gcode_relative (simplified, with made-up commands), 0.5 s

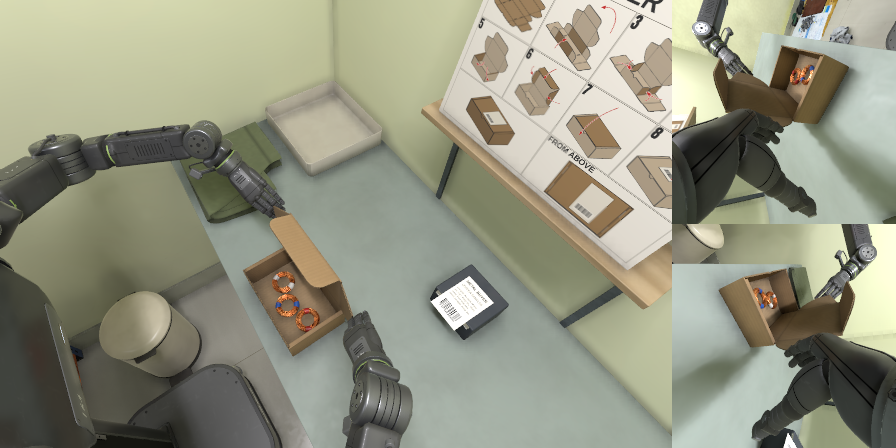R 524 -192 935, 47 0 -88, -2 100 -1, 81, tips 13 -11 103, 17 89 104, 3 81 107, -11 90 102, -24 88 86. L 531 229 936, 47 -2 -88, 6 100 1, 81, tips 13 11 103, 17 -89 104, 3 -80 107, -11 -90 102, -24 -88 86. Base. Camera 376 -316 1650, 30 46 -84, 82 -57 -2

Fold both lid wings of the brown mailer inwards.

T1 G91 G1 X-24.8 Y26.7 Z-4.4 A5.0 B0.1 C-1.3 S80.6
T1 M100 (middle) 0.8 5.8 -1.7
T2 G91 G1 X-25.6 Y-24.5 Z-4.8 A-5.1 B0.1 C1.3 S80.6
T2 M100 (middle) 0.4 -6.1 -2.5
